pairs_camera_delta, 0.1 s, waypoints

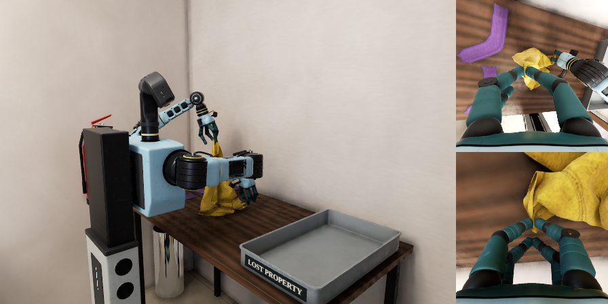R 108 234 1517, 21 93 30, -50 -16 85, 0, tips 18 -5 132, 19 11 131, -19 6 132, -19 -5 132. L -77 -64 1585, 34 92 18, 70 -13 -71, 0, tips 19 -3 129, 19 -18 131, -19 -40 131, -19 37 131. Base. Camera 562, 0 -98 -18

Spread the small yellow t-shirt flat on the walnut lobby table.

R: position x=+16 y=-37 z=-30 rotation rx=-0.2 ry=-0.5 rz=-0.2 thumb thumb_x=+0 thumb_y=+13 thumb_z=-6 index index_x=+0 index_y=-18 index_z=-8 middle middle_x=+0 middle_y=-18 middle_z=-10 ring ring_x=+0 ring_y=+19 ring_z=-10 | L: position x=+5 y=+1 z=-6 rotation rx=+0.2 ry=-0.1 rz=+0.6 grip=+1 thumb thumb_x=+0 thumb_y=-7 thumb_z=-4 index index_x=+0 index_y=+16 index_z=-6 middle middle_x=+0 middle_y=-1 middle_z=+0 ring ring_x=+0 ring_y=+0 ring_z=+0 | base forward=+0 left=-1 turn_left=+0.0
